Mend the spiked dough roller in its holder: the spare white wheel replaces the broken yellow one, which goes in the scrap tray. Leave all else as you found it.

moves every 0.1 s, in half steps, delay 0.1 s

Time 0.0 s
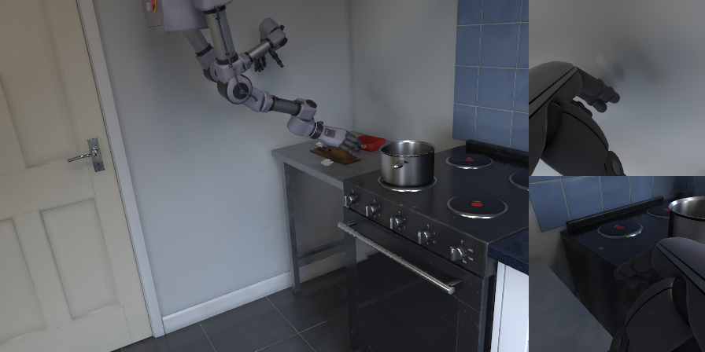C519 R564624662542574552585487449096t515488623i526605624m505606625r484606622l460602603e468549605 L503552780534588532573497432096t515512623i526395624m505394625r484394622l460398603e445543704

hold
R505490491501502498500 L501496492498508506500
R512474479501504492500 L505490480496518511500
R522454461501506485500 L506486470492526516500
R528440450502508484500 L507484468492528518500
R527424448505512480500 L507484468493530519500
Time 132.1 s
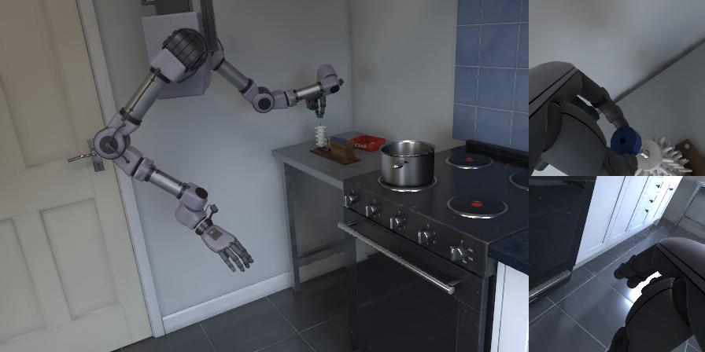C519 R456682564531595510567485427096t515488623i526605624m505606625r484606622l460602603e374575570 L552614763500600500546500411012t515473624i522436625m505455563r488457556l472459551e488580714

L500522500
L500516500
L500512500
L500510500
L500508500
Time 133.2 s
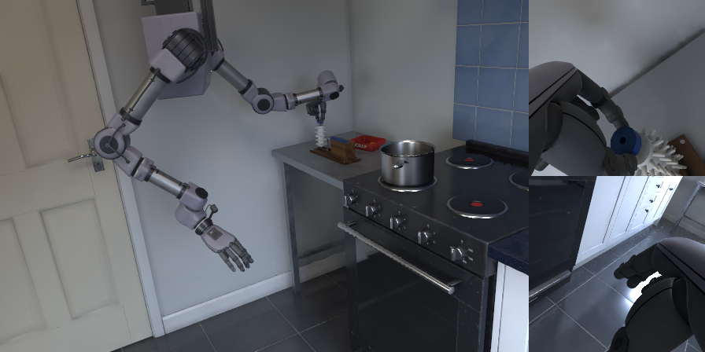C519 R456682564531595510567485427096t515488623i526605624m505606625r484606622l460602603e374575570 L552620763500600500546500411012t515473624i522436625m505455563r488457556l472459551e487580714

L500502500500506500500
L500500502500536500500
L500500502500568500500
L498502502500594500500
L498502504498608500500
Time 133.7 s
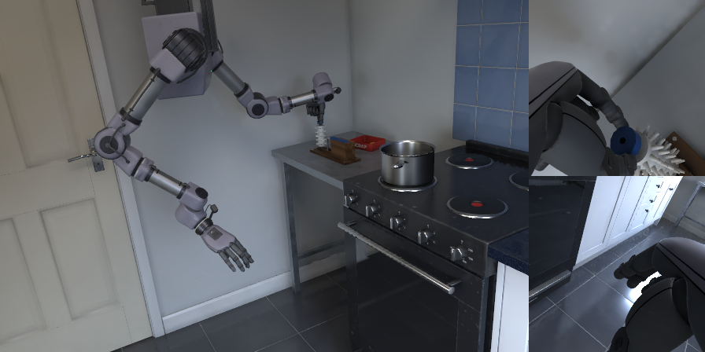C519 R456682564531595510567485427096t515488623i526605624m505606625r484606622l460602603e374575570 L552620764499600500505500400012t515473624i522436625m505455563r488457556l472459551e476587716

L500500504498612500500
L500500504500614498500
L500500502500616498500
L500500502498614498500
L502500502496616500500
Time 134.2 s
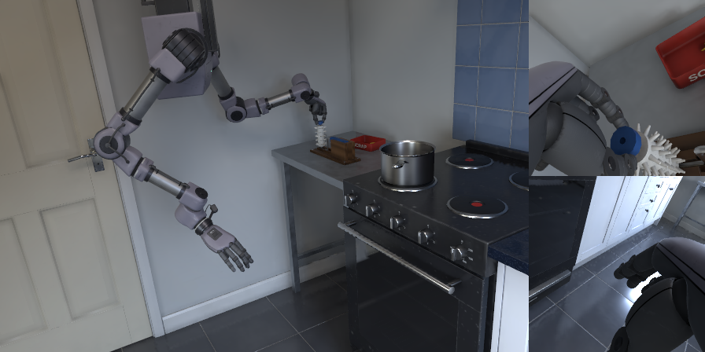C519 R456682564531595510567485427096t515488623i526605624m505606625r484606622l460602603e374575569 L553620764499600501417500444012t515473624i522436625m505455563r488457556l472459551e454588735

L504502502496616500500
L504502500498614498500
L502500500498612498500
L500502502496614500500
L502502502496616502500
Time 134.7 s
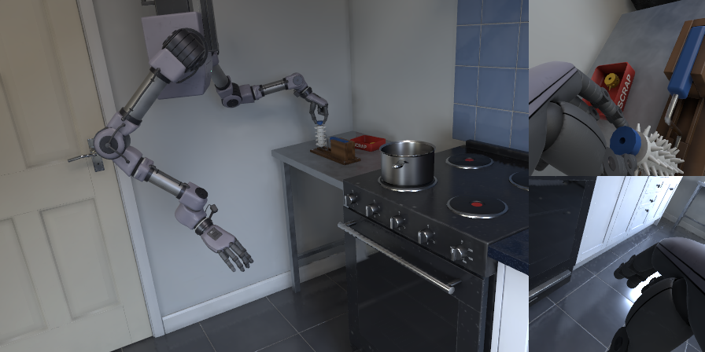C519 R456682564531595510567485427096t515488623i526605624m505606625r484606622l460602603e374575570 L553620764499600501409499541012t515473624i522436625m505455563r488457556l472459551e456574751

L502500500498618500500
L500500496498610500500
L498500496498590500500
L500500496498562502500
L498500498500548504500
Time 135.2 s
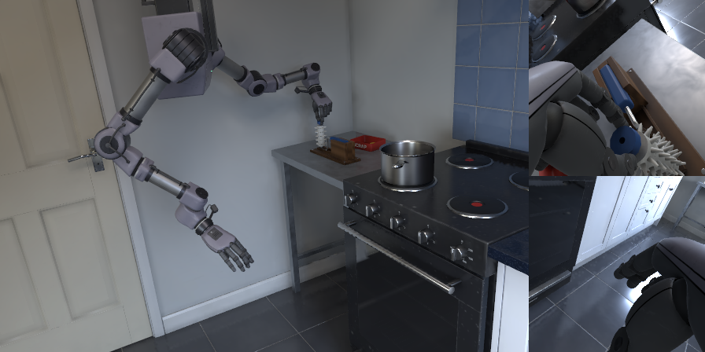C519 R456682564531595510567485427096t515488623i526605624m505606625r484606622l460602603e374575570 L554620764501600500471500596012t515472624i522436625m505455563r488457556l472459551e485563743

L498500498500542502500
L498500498500528502500
hold
L498500500
hold
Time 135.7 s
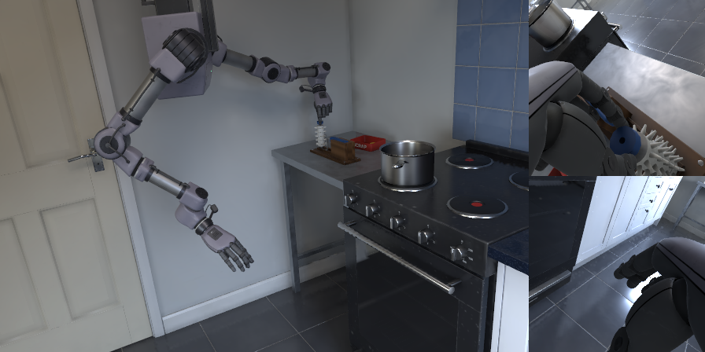C519 R456682564531595510567485427096t515488623i526605624m505606625r484606622l460602603e374575570 L554620764500600500490500600012t515472624i522436625m505455563r488457556l472459551e497552739

Lt503487497i499514496
Lt501495499i499505499
Lt500501500i500500499
Li500500499
L500500500500498500500t500501500i500500499
Lt500501500i500499500
L500500502500496500500t500503500i500498501
L500500504500482500500t500505500i500495501m500501503r500501502l500501502
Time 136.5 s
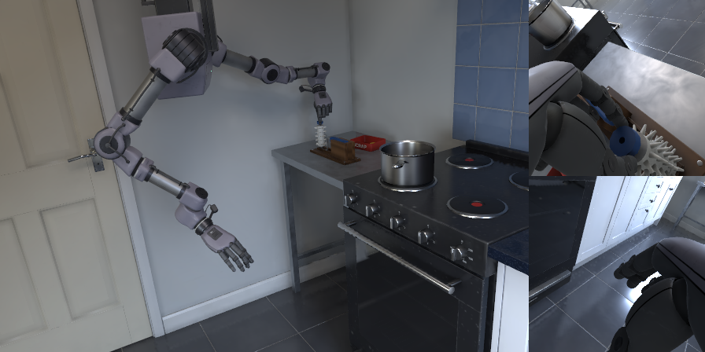C519 R456682564531595510567485427096t515488623i526605624m505606625r484606622l460602603e374575570 L554620764499600500489500599016t514475624i522433625m505455563r488457556l472459551e496553739

L500498502500464500500m500501507r500502506l500501504
L498498500500456500500m500502507r500503507l500501504
L500498500500444498500m500500506r500502506l500501505
L500500504500422498500m500500504r500501504l500501504
L496500504500400500500t501500500m500500503l500501503
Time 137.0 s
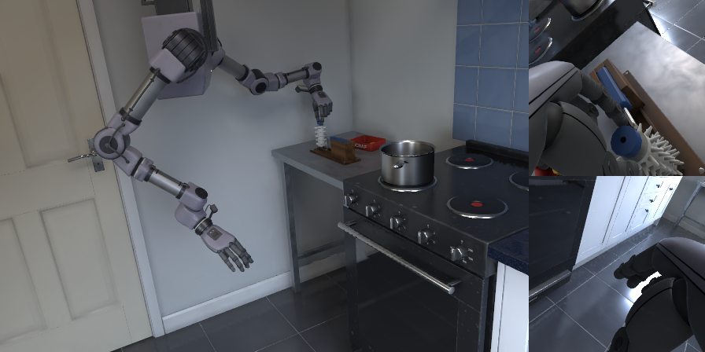C519 R456682564531595510567485427096t515488623i526605624m505606625r484606622l460602603e374575570 L554619764499600501453499588022t514479624i523429626m505457571r489460564l473461557e474568747

L496500500500388500500m500500502l500501502
L498500498500386498500
L498500498500386496500
L498500498500388496500r500500501
L498500498502388498500
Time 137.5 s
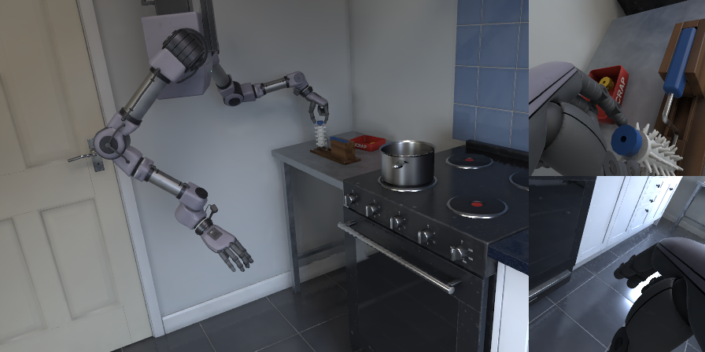C519 R456682564531595510567485427096t515488623i526605624m505606625r484606622l460602603e374575570 L553620765498600500400498510022t515479624i523428626m505457574r489460565l473462559e451579748

L498500500502386498500
L498500500502384500500
L498500500502386500500
L500498498504386502500
L498500496504386502500
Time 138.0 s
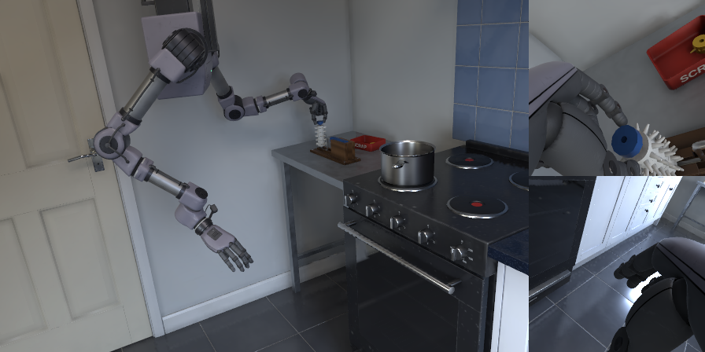C519 R456682564531595509567485427096t515488623i526605624m505606625r484606622l460602603e374575570 L552620765500600498439499421022t515479624i523428626m505457574r489460566l473462559e461590727

L499500494502386502500
L500500496502386502500
L502498496502384504500
L502498496502386504500
L501498494500388504500
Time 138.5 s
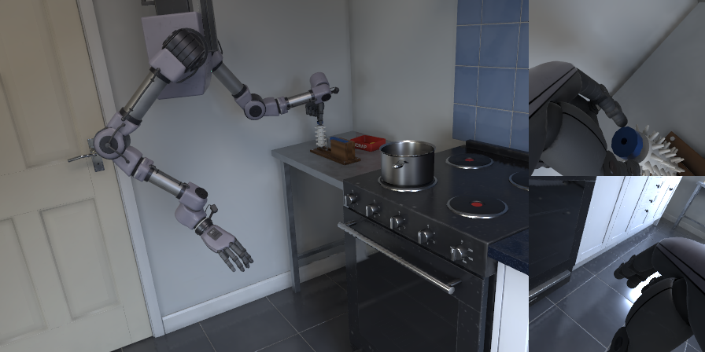C519 R456682564531595509567485427096t515488623i526605624m505606625r484606622l460602603e374575570 L552620764501600499536499407022t515479624i523428626m505457574r489460566l473462559e486581714

L502498496500392502500
L502496498500412502500
L502496498500432502500
L500498498500448502500
L500498498500470500500
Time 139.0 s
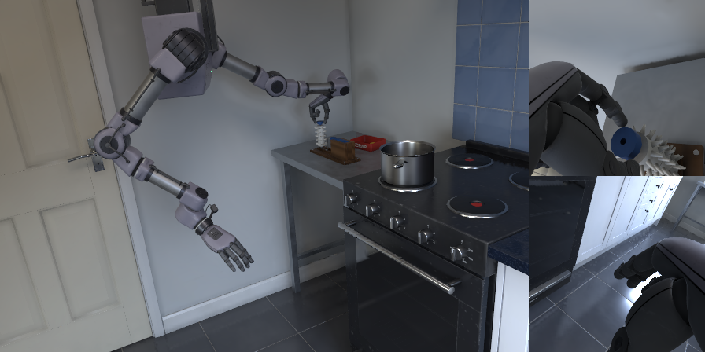C519 R456682564531595510567485427096t515488623i526605624m505606625r484606622l460602603e374575570 L552620763500600500592500460022t515479624i523428626m505457574r489460566l473462559e507556715

L498500500500490500500
hold
hold
Lt500498500i500504499
Lt500496500i500507499
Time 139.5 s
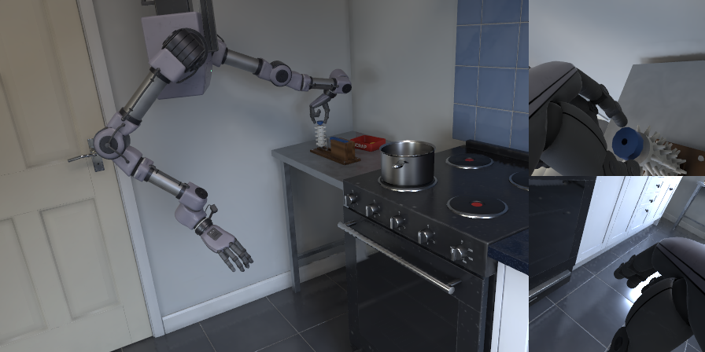C519 R456682564531595510567485427096t515488623i526605624m505606625r484606622l460602603e374575570 L552619763500600500595500468022t515479624i523429626m505457574r489460566l473462559e508554715

Lt500496500
Lt500496500i500504500
Lt500499500i500501500
Lt500492499i499507498m500500499r500499498l500500499
Lt501486497i499514496m500500497r500500497l500500497
Lt501484496i499515495r500500497
Lt502483495i499517494m500500497r500500497l500500498
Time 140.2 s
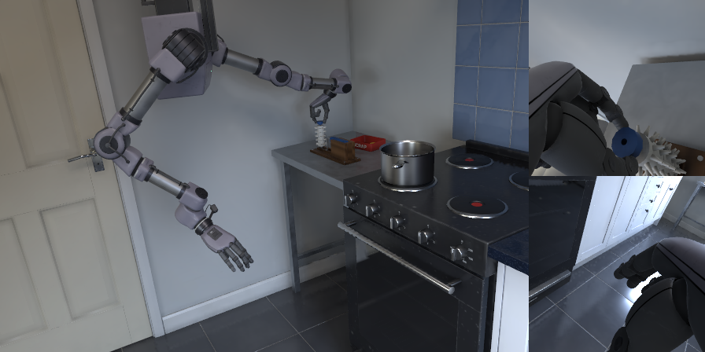C519 R456682564531595510567485427096t515488623i526605624m505606625r484606622l460602603e374575570 L552620763500600500595500468014t515475624i522436625m505457572r489460564l473462557e508554715

L500500502500504500500t502485497i499514496m500500497r500500497l500500498
L500500502500524500500t502491498i499509498m500500497r500500497l500500498
L498500502500546500500t502493498i499507498m500500497r500500497l500500498
L494500501500562500500m500500497r500499497l500499498
L496500502500584500500t502490498i499509497m500500497l500499498
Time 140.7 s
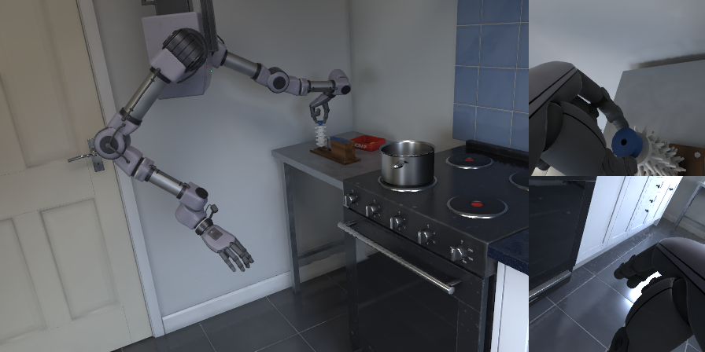C519 R456682564531595509567485427096t515488623i526605624m505606625r484606622l460602603e374575570 L552619763500600500586500448014t515475624i522436625m505456567r489460559l473462554e499568714

L498500502500602500500t502490498i500508498m500500497r500499498l500499498
L498500502500614500500m500499498r500499498
L498500504500612500500t501489498i499509497l500499499
L500500504500614498500t501487497i499512496m500499499r500499499
L502500504500612498500t501486497i499513496l500499499
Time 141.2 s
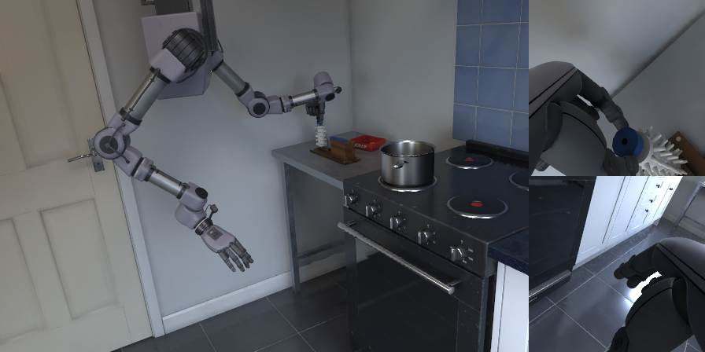C519 R456682564531595510567485427096t515488623i526605624m505606625r484606622l460602603e374575570 L552620764499600500509500400015t515475624i522436625m505456564r488458556l472461552e474588717

L502500504498612498500t502484496i499514495r500499500
L504500504498614498500t502482496i499516495
L504500504498614498500
L504500504498614498500
L504500502498614500500i499517494
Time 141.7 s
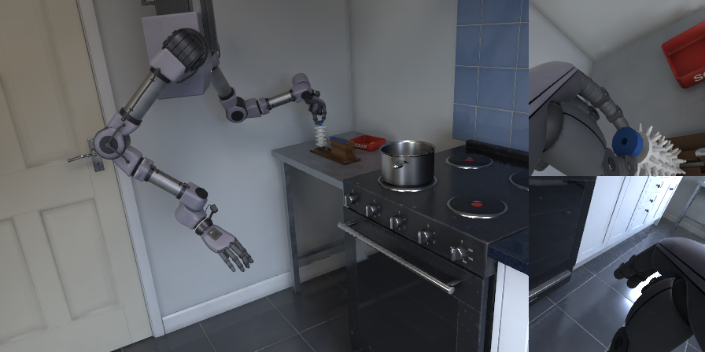C519 R456682564531595510567485427096t515488623i526605624m505606625r484606622l460602603e374575569 L552620765499600501420500440014t515474624i522436625m505455563r488457556l472460551e453587737

L504500502496614500500
L504500502496612500500
L504500502496614498500
L504500502496612500500
L502500502496612500500
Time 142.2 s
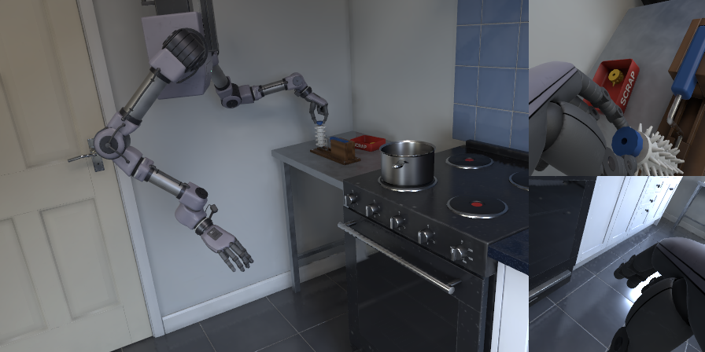C519 R456682564531595510567485427096t515488623i526605624m505606625r484606622l460602603e374575570 L553620765499600501407499537013t514474624i522436625m505455563r488457556l472460551e457574751

L502500500496612500500
L502500498496606500500
L502500496498584500500
L499500494498562502500
L498500498500550502500t504484495
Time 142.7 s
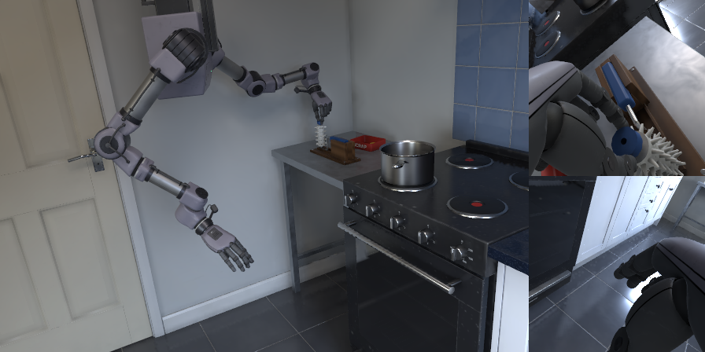C519 R456682564531595510567485427096t515488623i526605624m505606625r484606622l460602603e374575570 L554620764501600500468500595013t514473624i522436625m505455563r488457556l472460551e486562743

L500498498500540502500
L498498496500520502500
L498500498500506502500
hold
hold
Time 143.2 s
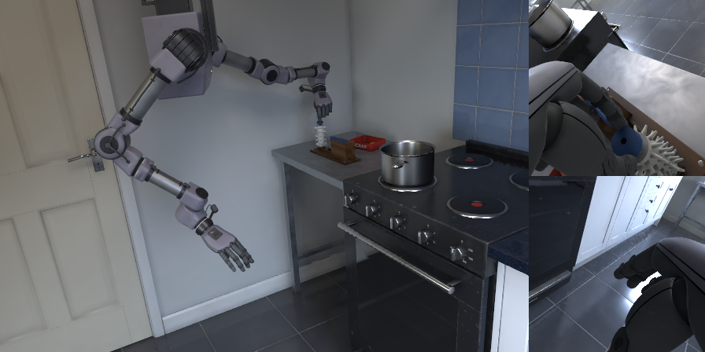C519 R456682564531595510567485427096t515488623i526605624m505606625r484606622l460602603e374575570 L554620764500600500491500600013t515473624i522436625m505455563r488457556l472460551e496552739

hold
Lt503487497i499513496
Lt501495499i499505499
Lt500501500i500499500
L500500500500498500500
Lt500501500
L500500502500494500500t500501500i500500499
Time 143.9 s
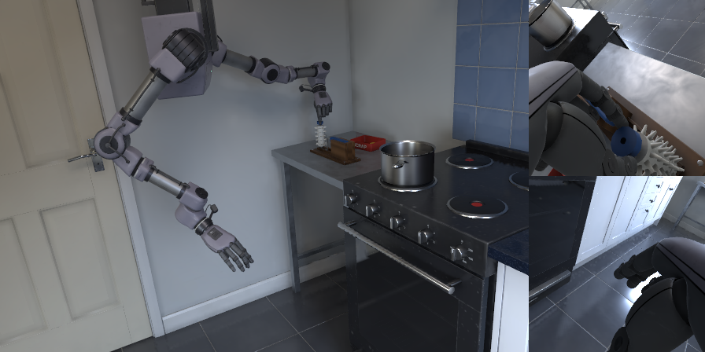C519 R456682564531595510567485427096t515488623i526605624m505606625r484606622l460602603e374575570 L554620764500600500490500599016t514475624i522433626m505455563r488457556l472460551e496553739

L500500504500478500500t500503500i500498500
L498500504500460500500t500504500i500496500
L496502500500452500500t500503500
L498502502500434500500
L500500502500410500500t501500500i500499500m500501504r500502504l500501503
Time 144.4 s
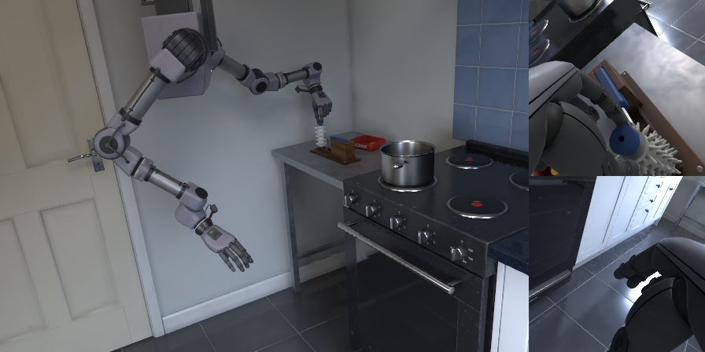C519 R456682564531595510567485427096t515488623i526605624m505606625r484606622l460602603e374575570 L554620765499600501455499589022t514479624i523429625m505455563r488457556l472460551e479566746

L496500502500392498500t501500500m500500506r500503506l501502505
L496500498500386498500m500500506r500502506l501502505
L498500498500386496500m500501505r500500504l500501504
L500498498500388496500m500501504r500500503l500500503
L498500498500388498500m500500503
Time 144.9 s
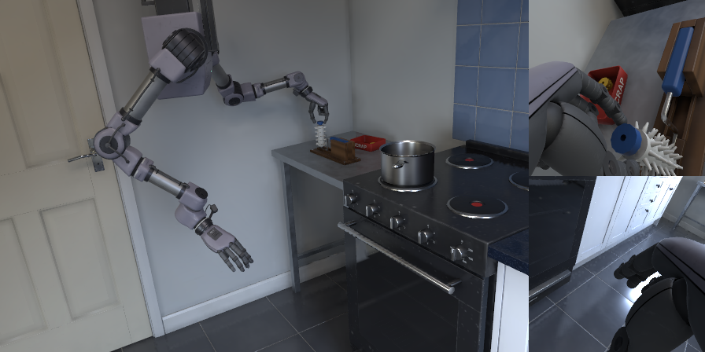C519 R456682564531595510567485427096t515488623i526605624m505606625r484606622l460602603e374575570 L553620765498600500401498511021t515479624i523429626m505457572r489460564l473462557e451577750

L498500498502386498500m500500502r500500502l500500502
L498500500502388498500
L498500500502386500500m500500501r500500501
L498500498502384502500
L500500496502384502500
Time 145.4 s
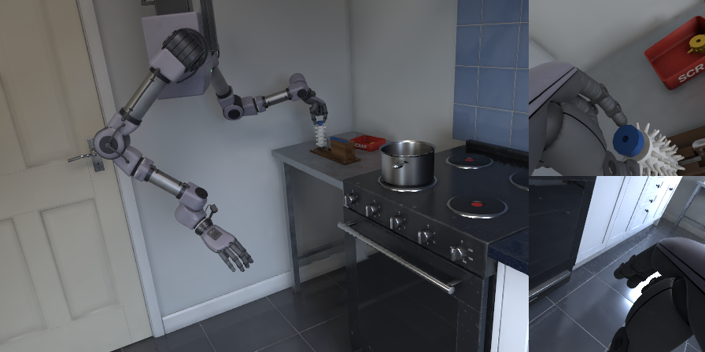C519 R456682564531595509567485427096t515488623i526605624m505606625r484606622l460602603e374575570 L552620765500600498438499421021t515479624i523429626m505456574r489460566l473462559e458590729

L500500496504388502500
L498498496502388504500
L499498494502386504500
L501498494502386504500
L501500494502388502500
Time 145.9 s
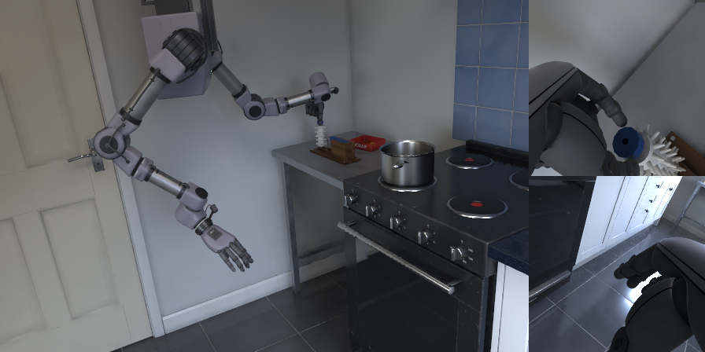C519 R456682564531595509567485427096t515488623i526605624m505606625r484606622l460602603e374575570 L552620764500600499533499406021t515479624i523429626m505456574r489460566l473462559e483583715

L502498496500386502500
L502498496500400502500
L504496498500422502500
L502498498500436502500
L500498498500456502500
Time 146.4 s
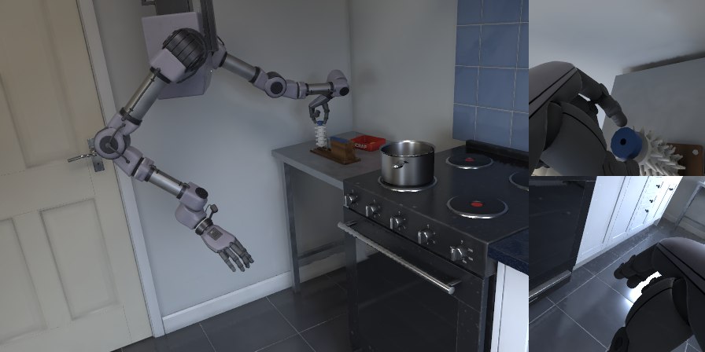C519 R456682564531595510567485427096t515488623i526605624m505606625r484606622l460602603e374575570 L552620763500600500592500460021t515479624i523429626m505456574r489460566l473462559e505560715

hold
L498502500500496500500
hold
hold
Lt500497500i500504500
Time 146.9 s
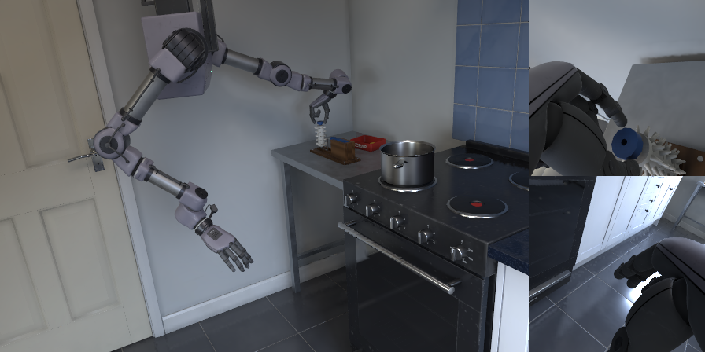C519 R456682564531595510567485427096t515488623i526605624m505606625r484606622l460602603e374575570 L552620763500600500595500468021t515479624i523429626m505456574r489460566l473462559e508554715

Lt500496500
Lt500496500i500505500
Lt500497500i500505500
Lt500502500i499505500
Li499505500
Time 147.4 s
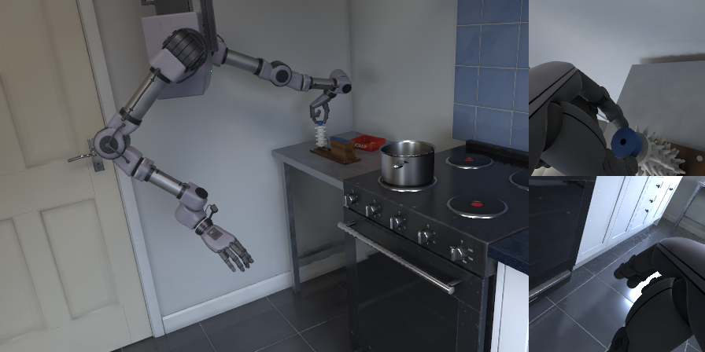C519 R456682564531595510567485427096t515488623i526605624m505606625r484606622l460602603e374575570 L552620763500600500595500468016t515477624i522436626m505456574r489460566l473462559e508554715

Lt501495499i500504498
Lt501488498i499509497m500500497r500500497l500500498
Lt501491499i500507498
Lm500500497r500500497l500500497
L500500500500516500500i499508498m500500497r500500497
L500500500500540500500m500500497l500500498
L496500500500556500500t500491498i499510497m500500497r500500497l500500498
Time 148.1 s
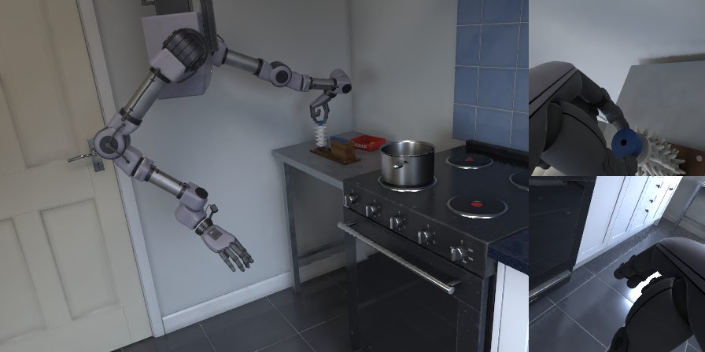C519 R456682565531595510567485427096t515488623i526605624m505606625r484606622l460602603e374575570 L553620763500600500592500460013t515474624i522436626m505456569r489460561l473462556e504562715

L498500502500572500500t500490498i499511497m500500497r500499497l500500498
L498500502500594500500t500489498m500500497l500499498
L498500502500608500500t501488497i499512496m500500497r500499498l500499498
L498502502500614500500t502486497i499514495m500500497r500499498l500499498
L500500504500614500500t502484496i499516494m500499498l500499498
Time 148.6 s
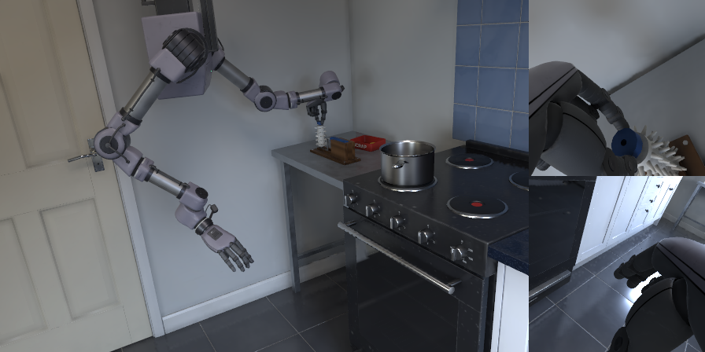C519 R456682564531595509567485427096t515488623i526605624m505606625r484606622l460602603e374575570 L552620764499600500537500407013t514474624i522437626m505456564r488458557l473461553e482584715

L500500504500612498500t502483495i499517493r500499499
L500500504498614498500i499517494l500499499
L503500506498614498500
L505500506498616500500i499516494
L504500504498614498500
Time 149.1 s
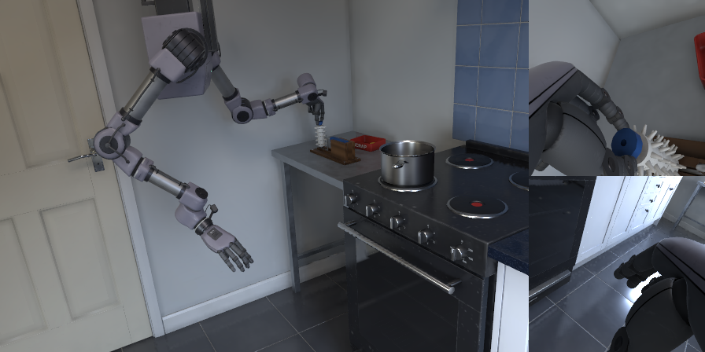C519 R456682564531595510567485427096t515488623i526605624m505606625r484606622l460602603e374575569 L552620765499600500440499420013t514474624i522438625m505455563r488457556l472460551e458589730

L504500502498612498500
L502500502498612498500
L502500502498614500500
L502500504496612500500
L504500504496612500500
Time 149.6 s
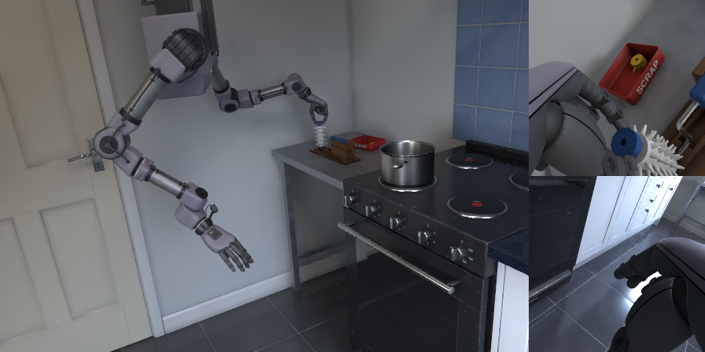C519 R456682564531595510567485427096t515488623i526605624m505606625r484606622l460602603e374575569 L553620764499600501400499509012t514473624i522437625m505455563r488457556l472460551e452577750

L502500504496610500500
L502500502496614500500
L502500500496614500500
L502498496496594500500
L499498494498566502500
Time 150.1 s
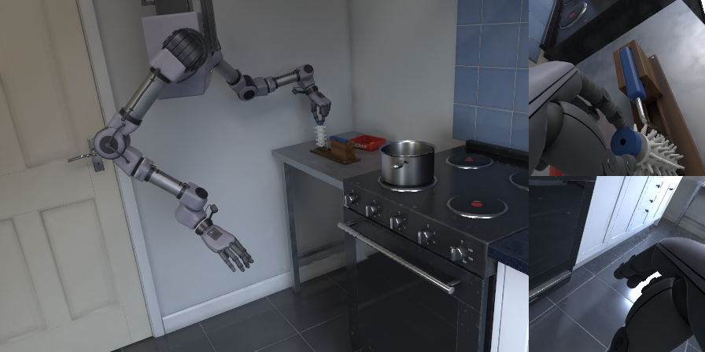C519 R456682564531595510567485427096t515488623i526605624m505606625r484606622l460602603e374575570 L554620765501600500453500588012t514473624i522437625m505455563r488457556l472460551e480566745

L498500496500550502500
L500500498500544502500
L500498498500532502500
hold
hold
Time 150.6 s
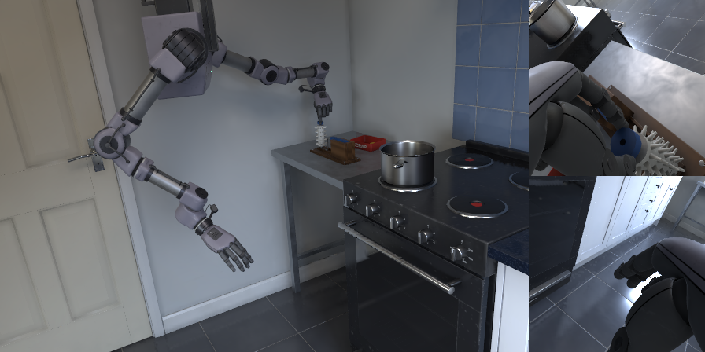C519 R456682564531595510567485427096t515488623i526605624m505606625r484606622l460602603e374575570 L554620764500600499491501600012t514473624i522437625m505455563r488457556l472460551e496552739

hold
Lt504486497i499514496
Lt501494499i499506498
L500500500500498500500t500501500i500500499
Li500500499
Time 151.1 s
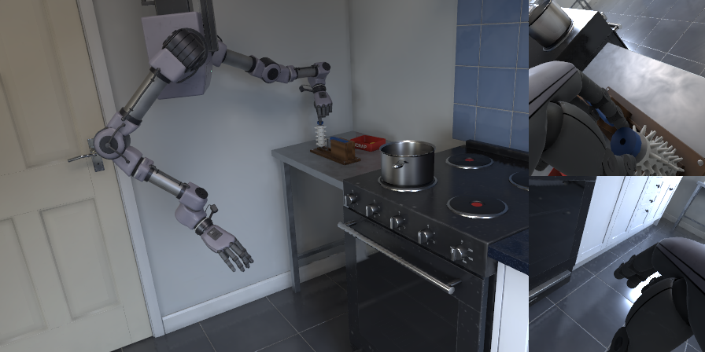C519 R456682564531595510567485427096t515488623i526605624m505606625r484606622l460602603e374575570 L554620764500600500490500600013t514473624i522436626m505455563r488457556l472460551e496552739

Lt500501500
L500500502500496500500t500501500i500500501
L500500504500478500500t500502500i500499500
L500500504500462500500t500505500i500494500m500501502r500501502l500501502
L496500500500454500500t501504500i501493499m500501506r500501505l500501504
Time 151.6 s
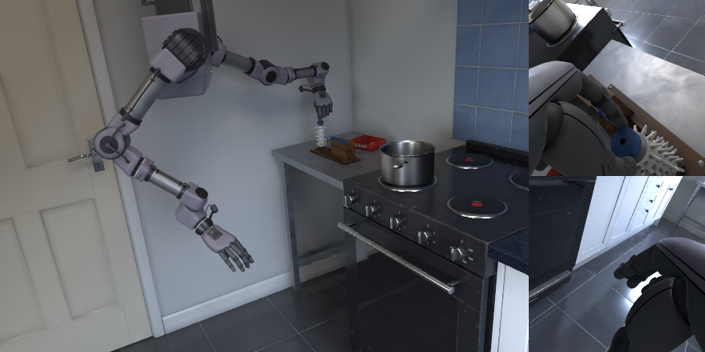C519 R456682564531595510567485427096t515488623i526605624m505606625r484606622l460602603e374575570 L554620764500600500480500598017t513476624i522433626m505455563r488457556l472460551e489560742

L498500502500440500500t501502500m500502507r500502506l500501504
L498502502500416500500i500499500m500500506r500502506l500501505
L498502502500396500500t501500500m500500505r500501505l500501504
L496500500500386498500l500501503
L498498498500386496500m500500502l500501502
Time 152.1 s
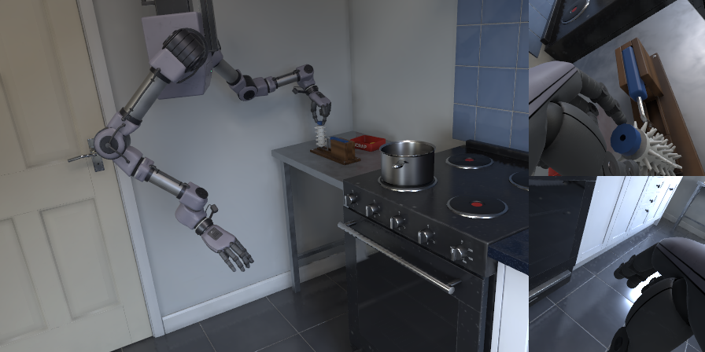C519 R456682564531595510567485427096t515488623i526605624m505606625r484606622l460602603e374575570 L553620765498600501421498561022t515479624i523428625m505457572r489460565l473462558e460573751

L498498498500388496500r500500501
L498500498500386496500m500500501
L498502498502386498500
L498500500502388500500
L498500500502386500500
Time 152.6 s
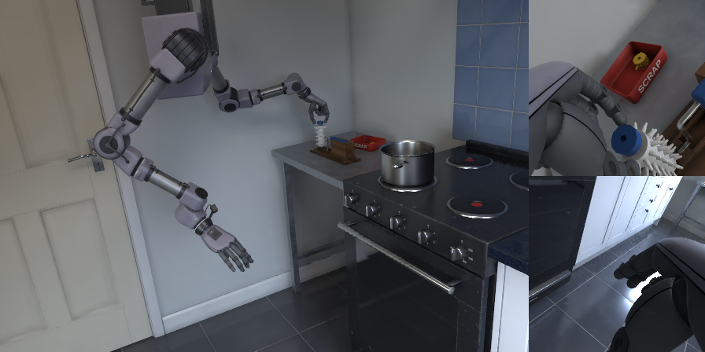C519 R456682564531595509567485427096t515488623i526605624m505606625r484606622l460602603e374575570 L552620765499600499406499466022t515479624i523428625m505457574r489460566l473463559e451585740

L498500498502384500500
L498500496502384502500
L500500496502384502500
L500500496502386504500
L499500494502388504500
